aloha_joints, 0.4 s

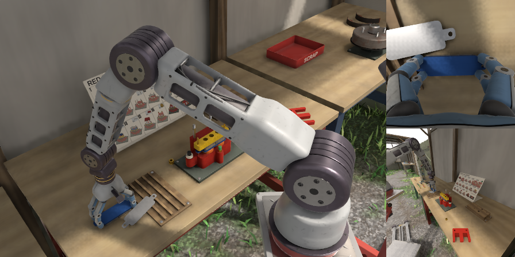R joints 24 59 96 0 24 -65, 725 -236 839, 1 0 -100, 76 65 0, 103, tips 18 -60 147, 18 59 147, -18 60 147, -18 -59 147. Torso joints 548. Base. Camera 420 529 1752, 4 -79 -61, -100 -1 -5
[0.419, 1.024, 1.683, 0.002, 0.426, -1.134, 0.82, 0.018, -0.060, 0.147, 0.018, 0.059, 0.147, -0.018, 0.060, 0.147, -0.018, -0.059, 0.147, 0.548, 0.000, 0.000, 0.000]

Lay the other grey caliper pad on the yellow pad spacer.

[0.420, 1.003, 1.695, 0.003, 0.434, -1.137, 0.69, 0.018, -0.046, 0.149, 0.018, 0.035, 0.148, -0.018, 0.034, 0.148, -0.018, -0.033, 0.147, 0.548, 0.000, 0.000, 0.000]
